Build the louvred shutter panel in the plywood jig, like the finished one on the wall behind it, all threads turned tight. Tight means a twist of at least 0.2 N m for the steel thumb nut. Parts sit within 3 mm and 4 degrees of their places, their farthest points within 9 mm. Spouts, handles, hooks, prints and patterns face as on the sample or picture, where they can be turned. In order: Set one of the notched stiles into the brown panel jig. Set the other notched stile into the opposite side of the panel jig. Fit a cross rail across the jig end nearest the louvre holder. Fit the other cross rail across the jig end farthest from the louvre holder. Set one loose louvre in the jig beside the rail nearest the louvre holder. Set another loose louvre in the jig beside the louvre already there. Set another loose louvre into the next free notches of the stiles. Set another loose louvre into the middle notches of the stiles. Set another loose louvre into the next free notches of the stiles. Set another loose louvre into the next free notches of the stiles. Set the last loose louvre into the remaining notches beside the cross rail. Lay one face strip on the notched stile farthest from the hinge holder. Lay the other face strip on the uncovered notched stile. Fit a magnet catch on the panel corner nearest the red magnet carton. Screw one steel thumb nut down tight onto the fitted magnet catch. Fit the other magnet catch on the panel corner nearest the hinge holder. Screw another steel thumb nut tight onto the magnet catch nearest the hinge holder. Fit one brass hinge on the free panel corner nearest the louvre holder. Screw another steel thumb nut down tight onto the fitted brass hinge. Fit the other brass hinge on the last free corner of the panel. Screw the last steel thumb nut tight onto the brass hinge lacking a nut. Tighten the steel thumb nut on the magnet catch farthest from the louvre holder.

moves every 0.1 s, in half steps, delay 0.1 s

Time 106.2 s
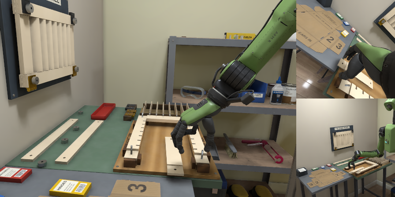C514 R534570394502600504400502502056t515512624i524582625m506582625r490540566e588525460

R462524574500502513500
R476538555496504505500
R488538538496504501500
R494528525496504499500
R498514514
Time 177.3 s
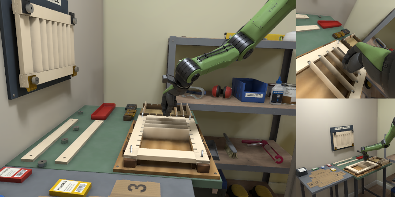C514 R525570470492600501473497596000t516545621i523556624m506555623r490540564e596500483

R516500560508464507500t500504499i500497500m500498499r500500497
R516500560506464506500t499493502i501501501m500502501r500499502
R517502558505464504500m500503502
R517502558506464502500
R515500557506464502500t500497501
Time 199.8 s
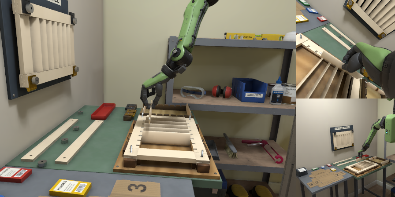C514 R508561465499600503400498505000t515540624i523555625m507555625r490543556e560449488

R501500503 B519500457
B518500462
B511501479
hold
hold
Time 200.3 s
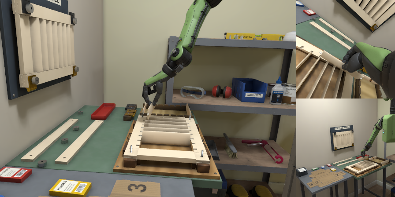C514 R509561477499600503401499517000t515540624i523555625m507555625r490543556e564449495

hold
hold
hold
hold
hold
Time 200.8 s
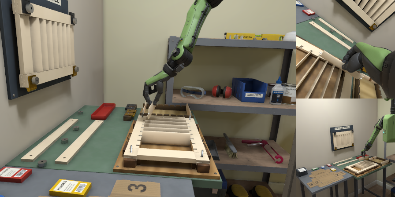C514 R510561478499600503401498517000t515540624i523555625m507555625r490543556e564449495

hold
R502498501
B500500500
R503500490499506504500
R507500477497512510500
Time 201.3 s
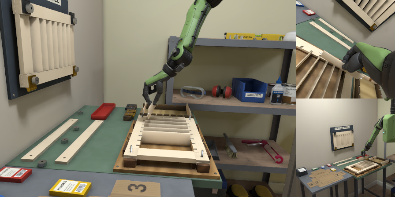C514 R510561478499600503401498517000t515540624i523555625m507555625r490543556e564449495

R513500466496520513500
R515500459493528515500
R515500454493532515500
R513500452494534513500
R513500454494536511500
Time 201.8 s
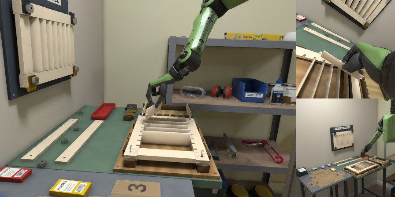C514 R512561469488599500408488537000t515540624i523555625m507555625r490543556e573461498

R512500457493536508500
R510500461494534506500
R510500461495534503500
R508500461496536501500
R508500463496536501500
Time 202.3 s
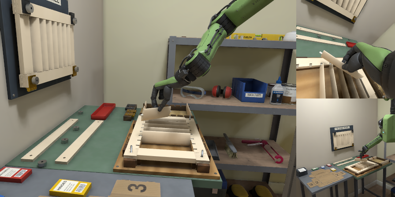C514 R515561457481598500426486566000t515540624i523555625m507555625r490543556e581480492

R508498463496536499500
R506498462496536499500
R505500464497536497500
R505502464497536497500
R503502463497536495500
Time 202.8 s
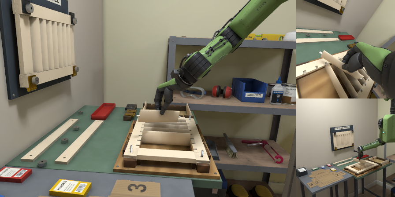C514 R517561447482598503453489587000t515540624i523555625m507555625r490543556e583495478

R501502463497536495500
R501508465498536493500
R506518468499536491500
R512530470499534489500
R515540471500534487500t500517493m499489494
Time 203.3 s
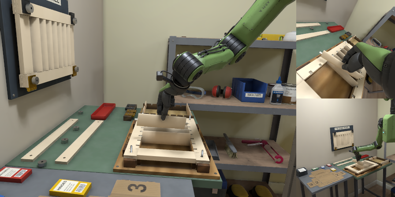C514 R518563438490599505485493599000t515540624i523555625m507555625r490543556e580504460

R515538473502528488500
R513530479501520492500
R508518488499512496500
R504506495501504498500
hold
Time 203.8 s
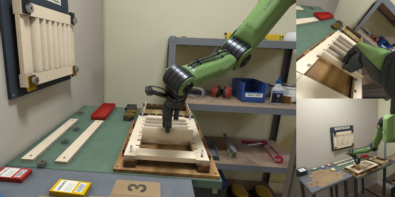C514 R521572432500600506507494600000t515540624i523555625m507555625r490543556e577507445

hold
R499502502500498500500
R497508503
R497516503497498501500
R499522502
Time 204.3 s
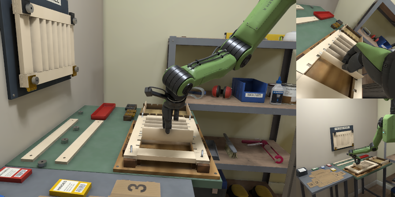C514 R521573432501600506506494600000t515540624i523555625m507555625r490543556e577507445

R501522503497498501500
R500522500497498501500
R500518500498500499500
R500514500
R500510500
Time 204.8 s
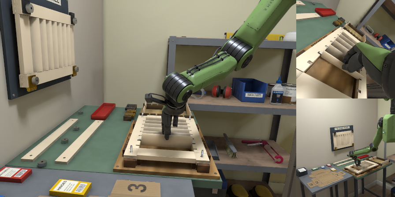C514 R521578432500600503505497600000t515540624i523555625m507555625r490543556e578507444

R500506500499500502500
R500504500
hold
hold
Rt500509497i500496499m499495498
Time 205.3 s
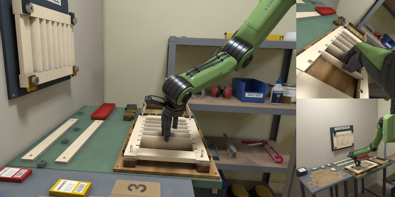C514 R521580432500600503506498600000t515540624i523555625m507555625r490543556e578507443

Rt499500500i500499500m500499500
Rt500499500i500502500m500501500
Rt500498500i500503500m500503500
Rt500497500i500504500m500504500
hold
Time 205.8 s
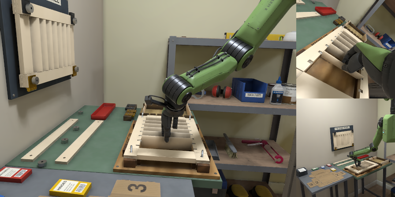C514 R521580432500600502505498600004t515537624i523557625m507556625r490543556e578507443

Rt500497500i500501500m500502500r500499501
R500498500500500500500m500502500r500499505
Ri500501500r500497506
Rr500498507
Rr500499505
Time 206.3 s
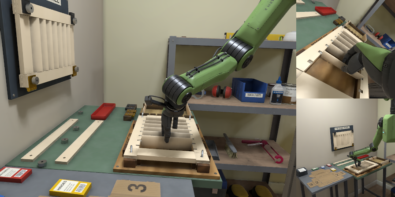C514 R521580432500600503505497600011t514534624i523560625m507560625r490541560e578507443

hold
Rt500499500r500500502
hold
hold
R500484500503500499500
R501468498504498499500
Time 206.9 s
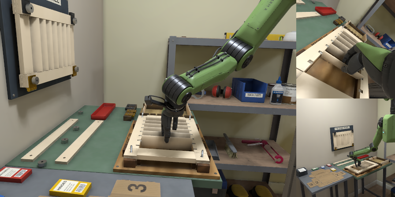C514 R521580432500600503505497600013t514533624i523561625m507561625r490540566e578507443

R501452498504492501500
R502448501504488501500
R502466501502492501500
R502488501
hold
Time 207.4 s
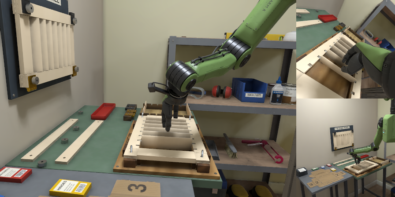C514 R521569432499600505499495600013t514533624i523561625m507561625r490540566e578506449

hold
B499500499
B492500491
B479500475
B464501459
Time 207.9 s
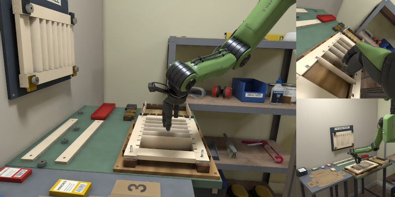C514 R522570436500600506501494600013t514533624i523561625m507561625r490540566e579506451

R505498510 B453502445
R507498511 B446503437
B444503436
B445503439
R500498494 B453502446
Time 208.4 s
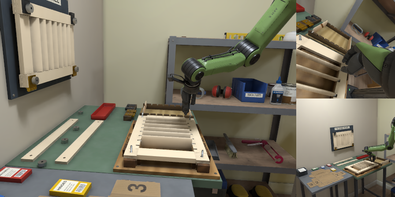C514 R549570487500600505523495597013t514533624i523561625m507561625r490540566e605506485

B464502459
R497500497 B478501475
B492500491
R492500493
hold
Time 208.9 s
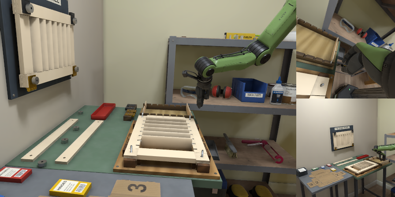C514 R567569508501600505533495594013t514533624i523561625m507561625r490540566e626506504

hold
R505498504
hold
hold
hold
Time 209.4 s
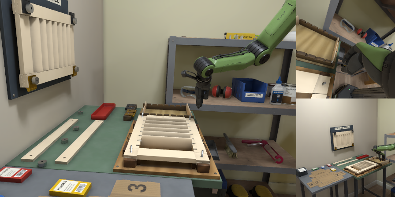C514 R566569508501600505533495594013t514533624i523561625m507561625r490540566e625506504

R496500505500490500500t501502500i500499500m499498500
R496500518499480502500t501503500m499499500
R498500527499472504500t501509497i500496499m499496498r500500498
R498500527499466504500t500502500i500499500m500499500r500501500
R496500526499464502500t500507498i500497499m500496499r500500499
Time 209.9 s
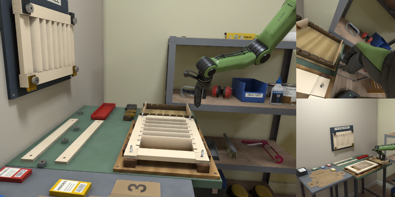C514 R565569512499600504518496598004t515539623i523558625m506558624r490540565e628506508

R495502523499464502500t500498501i500501501m500501501r500500501
R494500525501462503500t500496501i500500501
R496500524501462503500
R496500524501464503500
R496500524501464503500
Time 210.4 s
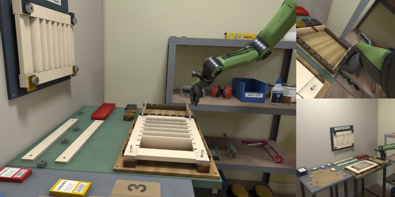C514 R564570518496600504483496598008t515536624i523558626m506558625r490540566e635502520

R495500522502464501500
R495500522504464501500
R497500522504464501500
R497500522504462501500
R495500522504462499500
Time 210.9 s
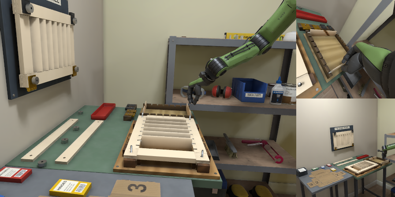C514 R563570525493600505450493587008t515535624i523558626m506559625r490540566e640496530

R495500522504464499500
R493500521504464499500
R493502521504464499500
R493502523503464499500
R493502523503464499500
